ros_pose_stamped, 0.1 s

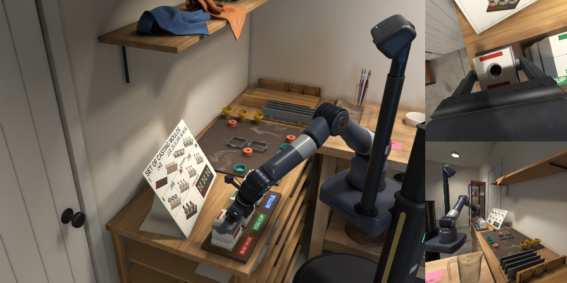R 136 668 100, 41 25 -88, 51 -86 -1, 98. Base. Camera -743 1324 1050, 72 -49 -50, -57 -82 -1
pose: {position: {x: 0.1361, y: 0.6679, z: 0.1001}, orientation: {x: -0.935, y: -0.256, z: -0.236, w: 0.070}}
gripper: {position: 0.0985}
base: {forward: 0.0000, left: 0.0000, turn_left: 0.000}

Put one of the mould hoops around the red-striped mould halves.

pose: {position: {x: 0.1364, y: 0.6681, z: 0.0995}, orientation: {x: -0.935, y: -0.256, z: -0.236, w: 0.070}}
gripper: {position: 0.1100}
